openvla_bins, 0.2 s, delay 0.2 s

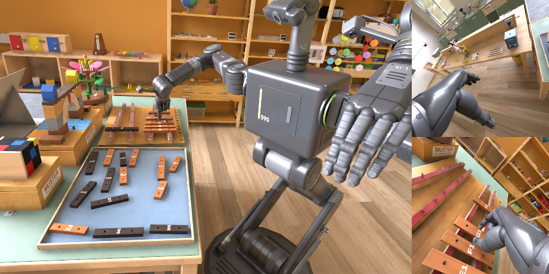R -236 -102 1351, -6 89 45, -18 -45 87, 10, tips 15 30 125, 15 64 126, 7 44 68, -10 41 60, -22 40 55. L 214 29 388, -7 90 44, 76 -24 60, 96, tips 15 12 123, 21 -106 124, 4 -106 125, -13 -107 122, -28 -104 102. Base. Camera 586, 7 -90 -44

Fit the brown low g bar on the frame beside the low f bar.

127 131 130 128 128 128 0 127 126 129 128 129 128 128 128 128 128 128 128 128 128 128 128 128 128 128 128 128 255 128 128 128 128 128 128 128 128 128 128 128 128 128 128 128 128 128 128
